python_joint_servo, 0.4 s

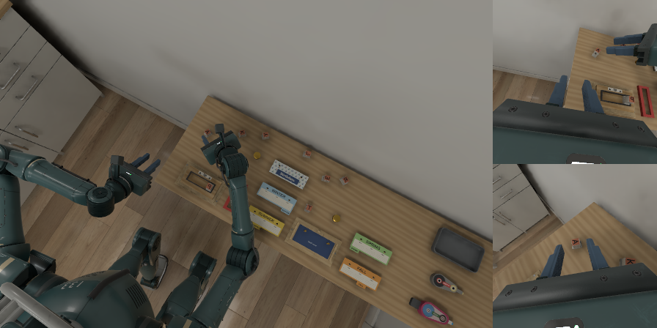R joints 52 12 -28 80 -126 77 -22, 627 -37 78, 43 61 -67, 82 -58 0, 42. L joints 90 39 -86 131 -137 89 85, 469 90 127, 76 -9 -65, -11 -99 0, 29. Torso joints 291. Base. Camera 393 -254 1014, 20 8 -98, 38 -92 0
right.servo_j([0.912, 0.211, -0.496, 1.401, -2.203, 1.341, -0.378])
right.gripper.move(0.042)
left.servo_j([1.567, 0.678, -1.503, 2.289, -2.391, 1.550, 1.490])
left.gripper.move(0.029)
torso.move(0.291)
base.move(0.000, 0.000, 0.000)

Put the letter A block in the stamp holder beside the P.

right.servo_j([0.906, 0.168, -0.527, 1.317, -2.231, 1.266, -0.406])
right.gripper.move(0.033)
